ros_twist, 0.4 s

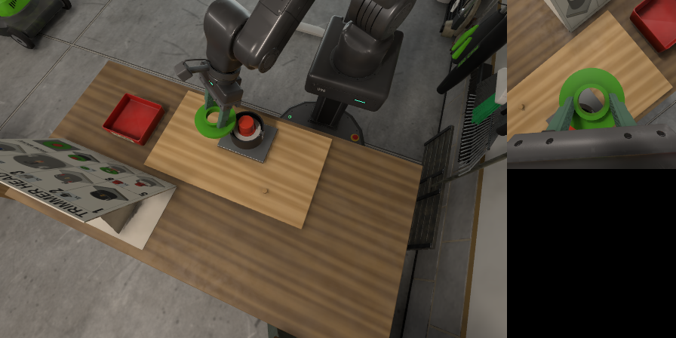R 461 -300 152, 28 -20 -94, -58 -82 0, 54. Camera 736 -64 676, -31 -16 -94, -37 93 -3

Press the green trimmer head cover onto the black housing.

twist: {linear: {x: -0.071, y: 0.157, z: 0.002}, angular: {x: -0.01, y: 0.00, z: 0.12}}
gripper: {position: 0.046}
